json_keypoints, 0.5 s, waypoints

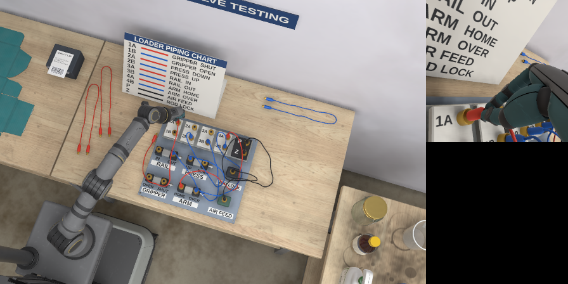R 632 -236 92, -5 -7 -100, 71 -70 1, 0, tips 14 33 105, 14 45 106, 5 37 56. Base. Camera 34 -540 1957, 28 7 -96, 30 -96 2
{"arm": {"points": [637.9, -228.5, 211.8, 624.7, -229.5, 92.2, 639.0, -243.5, 92.4], "thumb": [13.8, 32.8, 105.2], "index": [14.4, 44.9, 106.0], "middle": [5.5, 37.4, 55.5]}, "base": [0.0, 0.0, 0.000]}

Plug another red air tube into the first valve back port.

{"arm": {"points": [639.6, -230.0, 200.0, 624.6, -230.3, 80.5, 638.9, -244.3, 80.5], "thumb": [12.7, 33.8, 104.2], "index": [13.4, 42.9, 105.0], "middle": [5.5, 36.4, 58.5]}, "base": [0.0, 0.1, 0.000]}
